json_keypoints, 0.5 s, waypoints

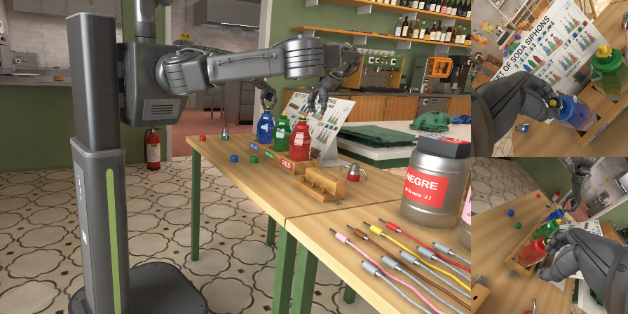R 542 -301 992, 0 0 -100, 26 97 0, 36, tips 12 15 105, 20 64 105, 5 63 105, -8 34 55, -18 33 50. L 631 34 958, 0 -1 -100, -91 42 0, 17, tips 12 -23 105, 20 -53 106, 5 -52 105, -8 -36 47, -18 -35 43. Base. Camera -359 -973 1123, 61 75 -28, 78 -62 5
{"right": {"points": [541.6, -301.3, 1111.9, 534.7, -328.3, 991.8, 549.1, -273.9, 991.9], "thumb": [12.5, 14.7, 104.7], "index": [20.0, 63.9, 104.9], "middle": [5.4, 63.4, 105.0], "ring": [-8.4, 33.6, 55.4], "little": [-17.7, 32.9, 49.6]}, "left": {"points": [631.7, 35.3, 1078.2, 614.5, 41.5, 958.2, 647.9, 26.0, 958.2], "thumb": [11.8, -23.2, 104.8], "index": [19.6, -53.2, 105.8], "middle": [5.0, -52.2, 105.0], "ring": [-8.5, -36.2, 47.1], "little": [-18.2, -34.7, 43.2]}, "base": [0.0, 0.0, 0.000]}

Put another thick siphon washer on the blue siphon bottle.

{"right": {"points": [541.9, -301.0, 1111.7, 535.0, -328.2, 991.7, 549.4, -273.6, 991.8], "thumb": [12.6, 14.8, 104.7], "index": [20.0, 64.0, 104.9], "middle": [5.4, 63.5, 105.0], "ring": [-8.5, 33.5, 54.6], "little": [-18.2, 33.0, 48.9]}, "left": {"points": [632.2, 35.0, 1082.3, 612.8, 42.3, 962.3, 650.4, 24.8, 962.4], "thumb": [11.8, -21.5, 105.0], "index": [19.5, -56.1, 106.0], "middle": [5.0, -55.0, 105.2], "ring": [-8.6, -36.5, 47.0], "little": [-17.7, -34.3, 43.5]}, "base": [0.1, 0.0, 0.000]}
